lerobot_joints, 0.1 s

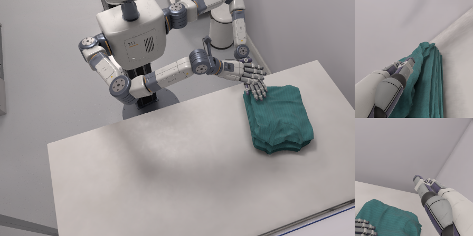R joints 100 -5 -69 67 86 -56 22, 544 263 383, -2 39 -92, 55 77 31, 30, tips 55 104 74, 27 144 97, 5 154 102, -18 145 97, -40 123 85. L joints 96 96 -125 116 -13 -14 94, 496 433 51, 45 -5 -89, -88 13 -45, 28, tips 56 -104 75, 26 -143 97, 5 -150 105, -18 -144 98, -40 -123 85. Torso joints 638. Base. Camera 1057 -245 1333, -43 18 -89, 46 89 -4
{"right_j1.pos": 100.0, "right_j2.pos": -4.7, "right_j3.pos": -68.9, "right_j4.pos": 66.6, "right_j5.pos": 85.8, "right_j6.pos": -56.1, "right_j7.pos": 22.5, "right_grip.pos": 31, "right_thumb_x.pos": 55.4, "right_thumb_y.pos": 104.1, "right_thumb_z.pos": 74.0, "right_index_x.pos": 26.9, "right_index_y.pos": 143.5, "right_index_z.pos": 96.6, "right_middle_x.pos": 4.6, "right_middle_y.pos": 153.7, "right_middle_z.pos": 101.6, "right_ring_x.pos": -17.6, "right_ring_y.pos": 145.3, "right_ring_z.pos": 97.4, "right_little_x.pos": -40.2, "right_little_y.pos": 122.8, "right_little_z.pos": 85.3, "left_j1.pos": 95.6, "left_j2.pos": 96.5, "left_j3.pos": -125.5, "left_j4.pos": 116.0, "left_j5.pos": -12.9, "left_j6.pos": -14.1, "left_j7.pos": 94.2, "left_grip.pos": 29, "left_thumb_x.pos": 55.8, "left_thumb_y.pos": -103.6, "left_thumb_z.pos": 74.6, "left_index_x.pos": 26.4, "left_index_y.pos": -143.4, "left_index_z.pos": 97.3, "left_middle_x.pos": 5.2, "left_middle_y.pos": -150.3, "left_middle_z.pos": 105.2, "left_ring_x.pos": -17.9, "left_ring_y.pos": -144.5, "left_ring_z.pos": 97.9, "left_little_x.pos": -39.9, "left_little_y.pos": -122.6, "left_little_z.pos": 85.0, "t1.pos": 637.8, "forward.pos": 0.0, "left.pos": 0.0, "turn_left.pos": 0.0}

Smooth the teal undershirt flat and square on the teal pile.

{"right_j1.pos": 100.0, "right_j2.pos": -4.7, "right_j3.pos": -68.9, "right_j4.pos": 66.6, "right_j5.pos": 85.8, "right_j6.pos": -56.1, "right_j7.pos": 22.5, "right_grip.pos": 30, "right_thumb_x.pos": 55.7, "right_thumb_y.pos": 103.7, "right_thumb_z.pos": 74.2, "right_index_x.pos": 26.4, "right_index_y.pos": 142.8, "right_index_z.pos": 97.3, "right_middle_x.pos": 4.8, "right_middle_y.pos": 153.2, "right_middle_z.pos": 102.2, "right_ring_x.pos": -17.5, "right_ring_y.pos": 145.3, "right_ring_z.pos": 97.5, "right_little_x.pos": -40.2, "right_little_y.pos": 122.8, "right_little_z.pos": 85.2, "left_j1.pos": 91.3, "left_j2.pos": 97.4, "left_j3.pos": -119.1, "left_j4.pos": 117.1, "left_j5.pos": -4.3, "left_j6.pos": -13.8, "left_j7.pos": 86.3, "left_grip.pos": 31, "left_thumb_x.pos": 55.6, "left_thumb_y.pos": -103.5, "left_thumb_z.pos": 74.5, "left_index_x.pos": 26.4, "left_index_y.pos": -143.4, "left_index_z.pos": 96.2, "left_middle_x.pos": 4.4, "left_middle_y.pos": -153.0, "left_middle_z.pos": 102.4, "left_ring_x.pos": -17.9, "left_ring_y.pos": -144.7, "left_ring_z.pos": 97.7, "left_little_x.pos": -39.8, "left_little_y.pos": -122.6, "left_little_z.pos": 85.1, "t1.pos": 637.8, "forward.pos": 0.0, "left.pos": 0.0, "turn_left.pos": 0.0}
